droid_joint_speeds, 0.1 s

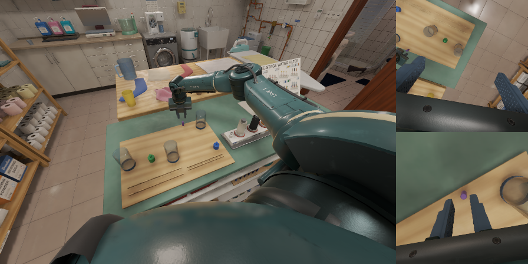R joints 86 31 -110 53 -90 64 53, 634 -305 86, 18 -10 -98, -47 -88 0, 25. L joints 149 3 -119 57 151 -107 47, 416 29 569, 0 0 -100, 0 100 0, 110. Torso joints 495. Base. Head -34 46. Camera 96 -46 564, 57 -39 -72, -57 -82 0

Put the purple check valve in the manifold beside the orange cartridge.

[-0.08, 0.01, -0.01, 0.01, -0.05, -0.14, 0.05, 0.77, 0.00, 0.00, 0.00, -0.01, 0.00, 0.00, 0.00, 0.00, -0.001, 0.000, 0.000, 0.00, 0.00, 0.00]
